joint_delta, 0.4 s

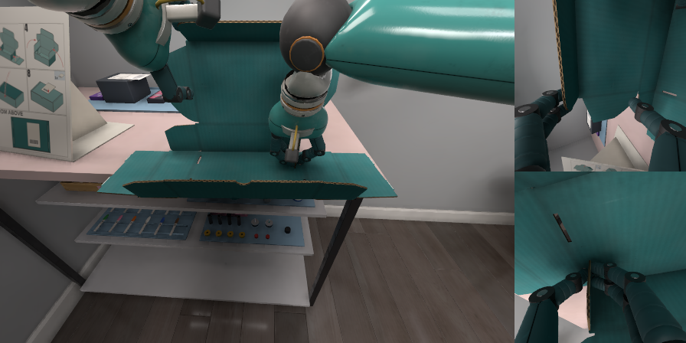R joints 63 30 -60 92 38 -86 -12, 533 -68 820, 41 -4 -91, 17 98 4, 0, tips 0 -22 145, 12 -6 141, -12 -6 142. L joints 58 46 -55 126 6 -86 75, 537 111 999, 90 -5 -43, -43 3 -90, 81, tips 0 50 145, 12 -48 146, -12 -48 146. Torso joints 480. Base. Head 0 38. Camera 192 0 1048, 79 0 -61, 0 -100 0

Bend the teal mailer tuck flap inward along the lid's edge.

R493500494488494516494500t500511497i500496501m500500500 L515637585373982609294501t500500500i500500500m500499500 T498 B500500500
